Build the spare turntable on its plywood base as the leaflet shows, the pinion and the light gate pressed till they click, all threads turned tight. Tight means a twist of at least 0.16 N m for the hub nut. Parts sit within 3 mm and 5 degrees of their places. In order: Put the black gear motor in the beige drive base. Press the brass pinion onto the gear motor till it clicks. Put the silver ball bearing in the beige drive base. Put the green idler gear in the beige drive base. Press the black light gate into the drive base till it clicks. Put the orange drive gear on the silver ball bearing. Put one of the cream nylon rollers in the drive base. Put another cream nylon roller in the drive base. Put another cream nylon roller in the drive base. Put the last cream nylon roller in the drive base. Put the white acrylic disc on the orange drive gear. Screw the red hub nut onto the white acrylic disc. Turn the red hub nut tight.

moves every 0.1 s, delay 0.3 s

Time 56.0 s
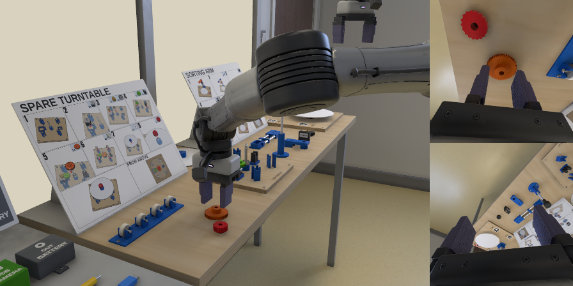C517 R599510550500600500406500465094e679476539 L497594456500600500413500550038e523514387

hold
hold
hold
L501500500500500500472
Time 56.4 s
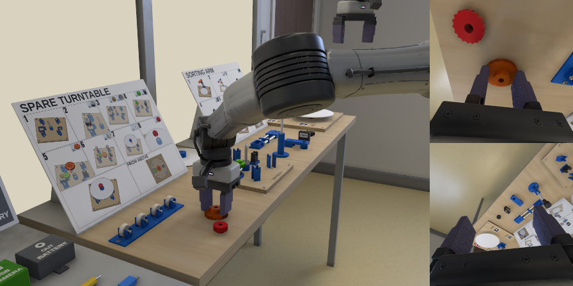C517 R599510550500600500406500465094e679476539 L497598457500600500413500550038e523514389

hold
L500500500
hold
hold
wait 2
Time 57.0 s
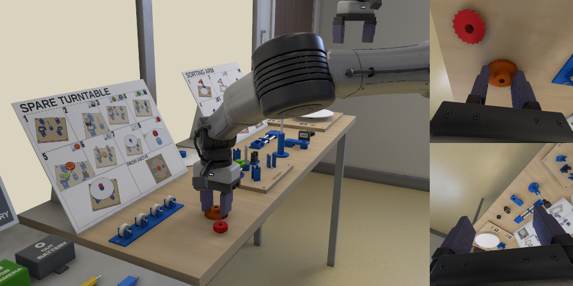C517 R599510550500600500406500465094e679476539 L497598456500600500413500550032e523514388

hold
L500492500
L500478500
L500464501
L500454503
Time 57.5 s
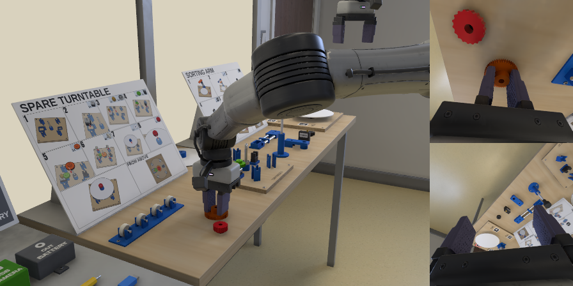C517 R599510550500600500406500465094e679476539 L497598457500600500413500550023e523514389

L503453511
L507458523
L512469536
L514481545
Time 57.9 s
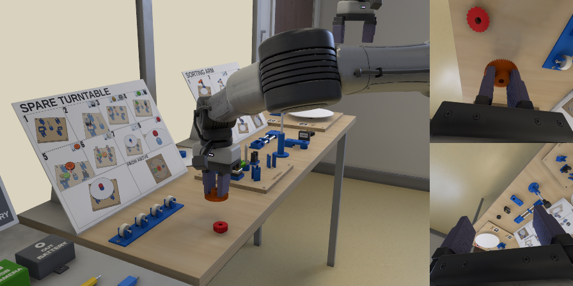C517 R599510550500600500406500465094e679476539 L497585457500600500413500550023e524512385

L515492549
L516498550
L517500550
L517500551e491509544
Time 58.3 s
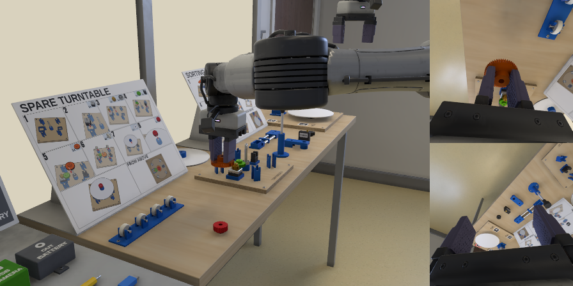C517 R599510550500600500406500465094e679476539 L502571470500600500413500550023e522514392

L516500551e493505548
L515499550
L516500550
L517500550
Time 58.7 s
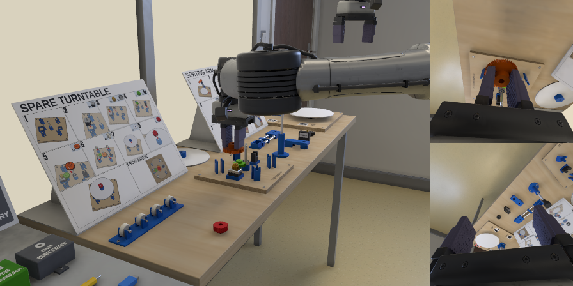C517 R599510550500600500406500465094e679476539 L509570492500600500413500550023e517519410

L514504543
L509510529
L505512515
hold
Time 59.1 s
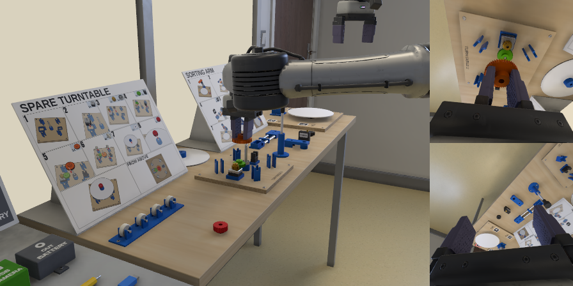C517 R599510550500600500406500465094e679476539 L516570513500600500413500550023e517521431

hold
hold
hold
L500502500
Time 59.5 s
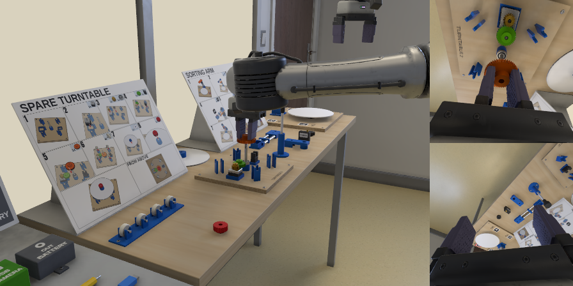C517 R599510550500600500406500465094e679476539 L519574521500600500413500550023e518523440

L500504500
L500505501
L500506501
L500506500
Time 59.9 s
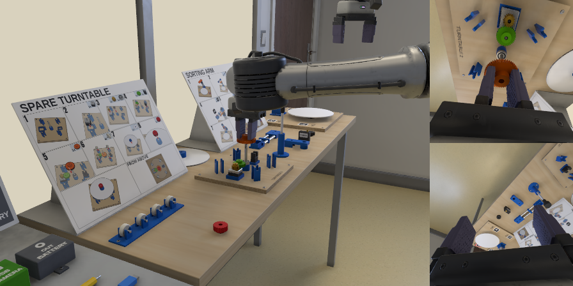C517 R599510550500600500406500465094e679476539 L519574521500600500413500550023e518523439

L500504500
L500502500
hold
hold
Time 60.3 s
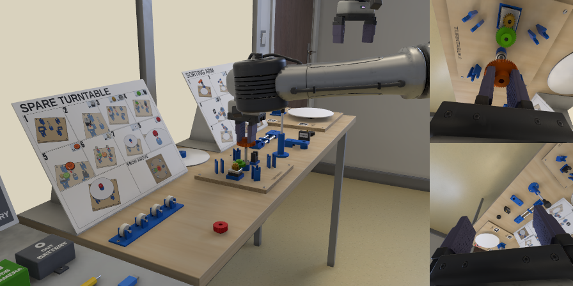C517 R599510550500600500406500465094e679476539 L519576521500600500413500550023e518524440

hold
L500507500
L500515500
L500520500
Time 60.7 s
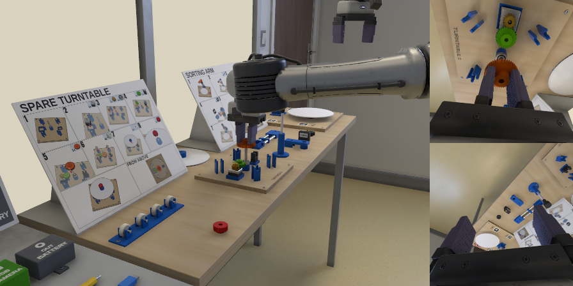C517 R599510550500600500406500465094e679476539 L519577521500600500413500550023e518524440

L500522500
L500519500
L500515500
L500509500
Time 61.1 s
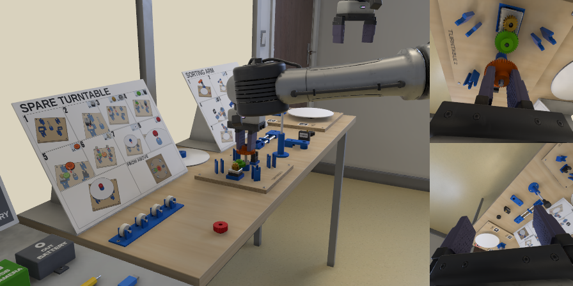C517 R599510550500600500406500465094e679476539 L519583521500600500413500550023e519526440

hold
hold
hold
hold
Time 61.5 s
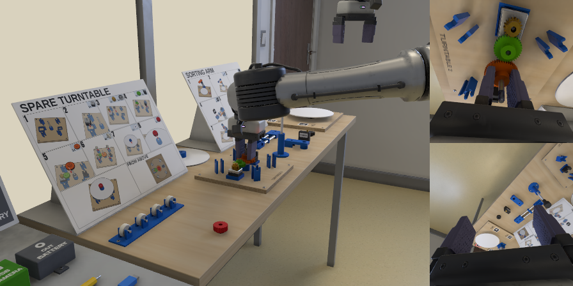C517 R599510550500600500406500465094e679476539 L519589521500600500413500550023e519529441

L500500500500500500522
hold
hold
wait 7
L497495496
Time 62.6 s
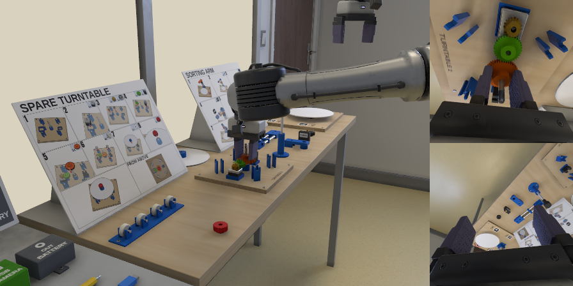C517 R599510550500600500406500465094e679476539 L519589521500600500413500550035e519529441

L491487489
L482485479
L473492468
L467498461
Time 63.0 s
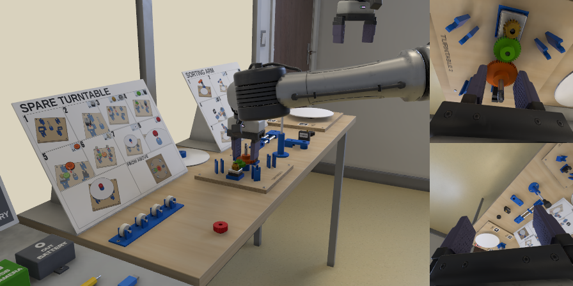C517 R599510550500600500406500465094e679476539 L519587520500600500413500550045e519528440

L466500459e498490464
L466500459e499489467
L466500460
L466500460
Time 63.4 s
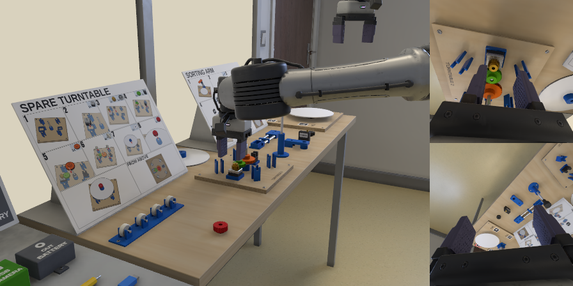C517 R599510550500600500406500465094e679476539 L506584507500600500413500550045e517525428

L466500459
L465500459
L466500459
L467501460
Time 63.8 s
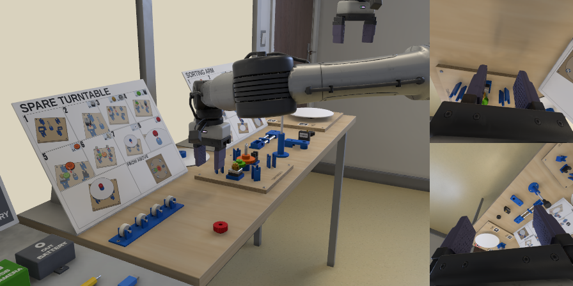C517 R599510550500600500406500465094e679476539 L492584490500600500413500550045e517522415

L467502460
L473508468
L482516479
L492517491
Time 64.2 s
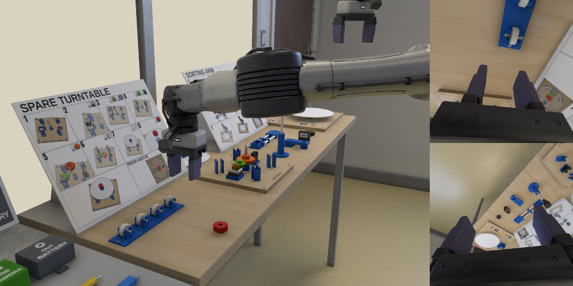C517 R599510550500600500406500465094e679476539 L477584473500600500413500550045e518519405

L498509498
hold
hold
L500509501
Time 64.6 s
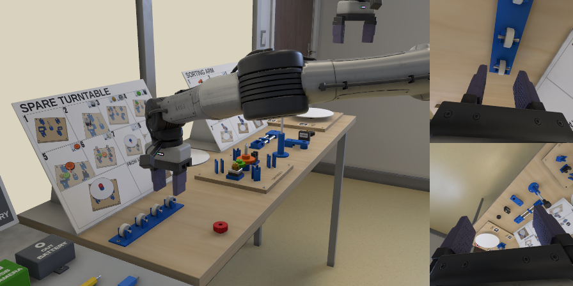C517 R599510550500600500406500465094e679476539 L470590465500600500413500550045e518520403

L501518502
L501521502
L500518500
L500510500
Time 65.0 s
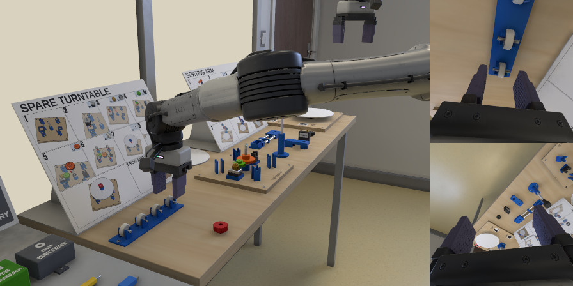C517 R599510550500600500406500465094e679476539 L470592465500600500413500550045e518520404

L500503499
hold
hold
L500500500500500500472
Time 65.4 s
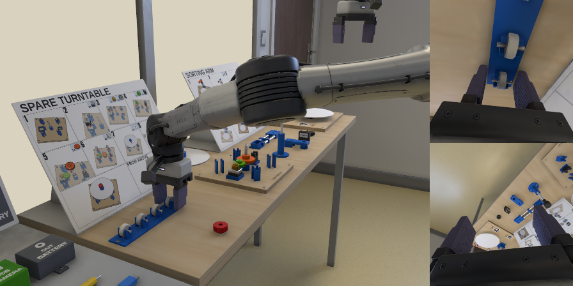C517 R599510550500600500406500465094e679476539 L470598465500600500413500550045e518522406

hold
hold
hold
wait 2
L500498501
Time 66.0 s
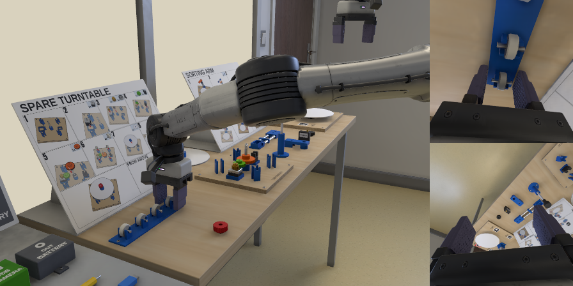C517 R599510550500600500406500465094e679476539 L470598465500600500413500550038e518522406

L501486502
L504473503500502500500
L513466509500506500500
L524467516500510500500
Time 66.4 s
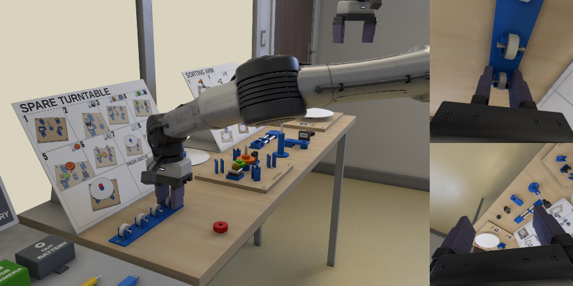C517 R599510550500600500406500465094e679476539 L470598465500600500413500550029e518522406

L534477523500513500500
L539488527500516499500
L541496529500518499500
L542499530500518500500
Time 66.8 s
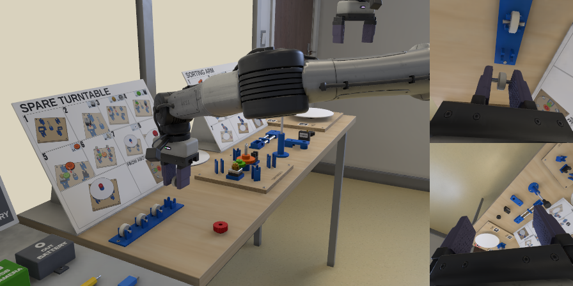C517 R599510550500600500406500465094e679476539 L476585469500600500417500556029e519519402

L542501530500517500500
L542501529500517499500e496502517
L542500529500518499500
L541499530500518500500
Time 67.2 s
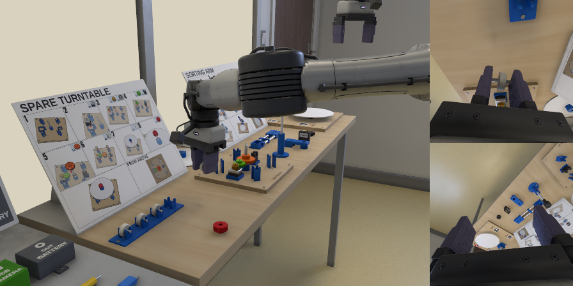C517 R599510550500600500406500465094e679476539 L493582481500600500434500575029e518519404

L542501529500517500500
L540502528500516499500
L530507521500513499500
L518511513500508500500
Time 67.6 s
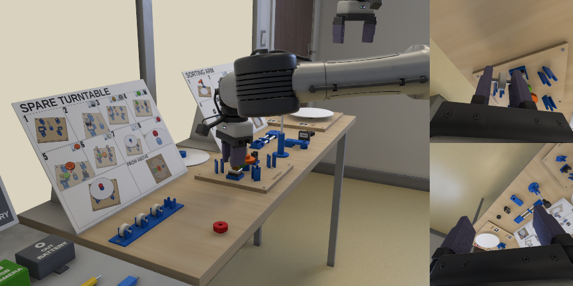C517 R599510550500600500406500465094e679476539 L511582493500600500455500590029e517521413

L508509505
L502504501
hold
hold
